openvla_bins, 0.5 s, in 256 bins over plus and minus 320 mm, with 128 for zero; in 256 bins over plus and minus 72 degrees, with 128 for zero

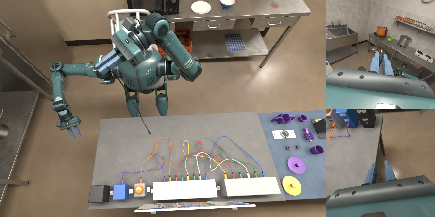R -537 171 1033, 24 88 41, -94 32 -14, 22. L -182 -121 494, -79 61 -2, -58 -73 37, 10. Base. Camera 1159, -2 -45 -89

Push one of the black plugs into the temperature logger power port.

128 128 128 128 128 128 52 127 120 118 127 127 129 1 128 128 128
